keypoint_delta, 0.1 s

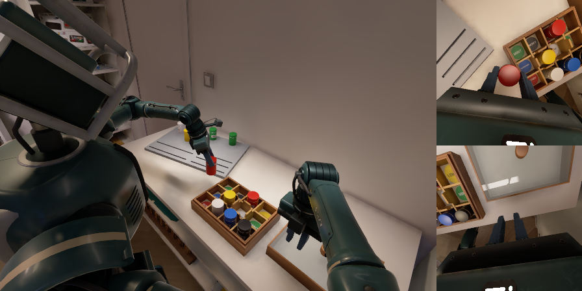R 207 488 332, 0 100 0, 70 0 -72, 20. L -18 500 692, 37 93 2, 4 0 -100, 43. Base. Camera 1500, 1 53 85, 100 -2 0

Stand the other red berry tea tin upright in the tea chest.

R500500500500500500500500500 L494493450496501506501501486 B500500500
